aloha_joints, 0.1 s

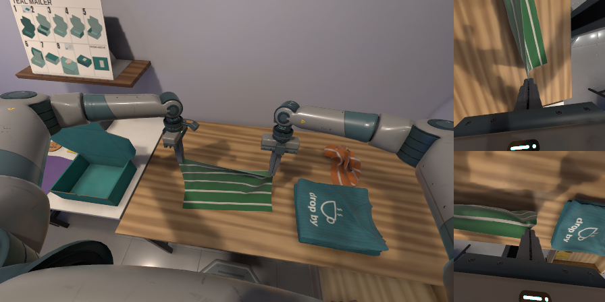R joints 75 26 -96 92 -89 84 66, 539 -103 1015, -27 0 -96, 1 -100 0, 2. L joints 75 48 -96 103 84 -81 -35, 534 287 1017, -17 1 -99, -99 -1 17, 2. Torso joints 932. Base. Head 10 52. Camera 131 14 1650, 60 11 -79, 17 -98 0
[1.312, 0.844, -1.676, 1.794, 1.466, -1.421, -0.603, 0.01, 1.317, 0.452, -1.680, 1.613, -1.560, 1.471, 1.153, 0.02, 0.932, 0.000, 0.000, 0.000, 0.174, 0.909]

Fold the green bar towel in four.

[1.287, 0.815, -1.675, 1.725, 1.429, -1.379, -0.636, 0.00, 1.304, 0.439, -1.695, 1.578, -1.636, 1.427, 1.143, 0.01, 0.932, 0.000, 0.000, 0.000, 0.174, 0.908]
